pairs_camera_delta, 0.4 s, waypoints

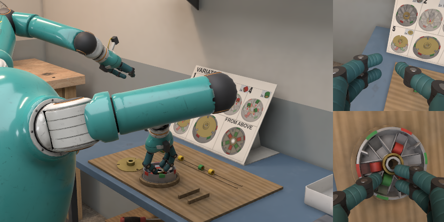R -21 175 1535, 0 77 63, 82 -36 44, 16, tips 0 -17 146, 12 16 146, -12 16 146. L -137 -132 1749, 51 35 79, 79 18 -59, 17, tips 0 18 146, 12 -16 147, -12 -17 147. Base. Camera 674, 0 -96 -29

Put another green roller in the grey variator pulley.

R: position x=+6 y=-22 z=-1 rotation rx=+2.4 ry=+5.0 rz=+0.7 grip=+1 thumb thumb_x=+0 thumb_y=+1 thumb_z=+0 index index_x=+0 index_y=+0 index_z=+0 middle middle_x=+0 middle_y=+0 middle_z=+0 | L: thumb thumb_x=+0 thumb_y=-1 thumb_z=+0 index index_x=+0 index_y=+0 index_z=+0 middle middle_x=+0 middle_y=+0 middle_z=+0 | base forward=+0 left=+0 turn_left=+0.0
